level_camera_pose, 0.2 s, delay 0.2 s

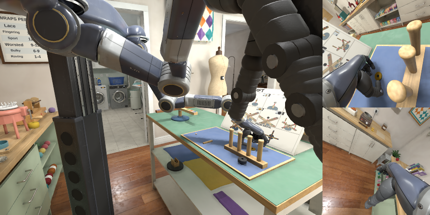R 91 42 108, 2 100 1, 15 0 -99, 96, tips 15 -12 123, 21 106 124, 4 106 125, -13 107 122, -28 104 102. L 414 357 660, 0 100 0, -96 0 28, 24, tips 16 -20 107, 16 -74 107, 6 -43 74, -10 -40 66, -21 -39 60. Base. Camera 375, -1 22 98, 100 4 0
R523511277502600501515500401096t500500500i500500500m500500500r500500500l500500500 L604589415500600500404500528024t500500500i500500500m500500500r500500500l500500500 B500500500

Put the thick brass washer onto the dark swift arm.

L604593415500600500404500527024i500501500
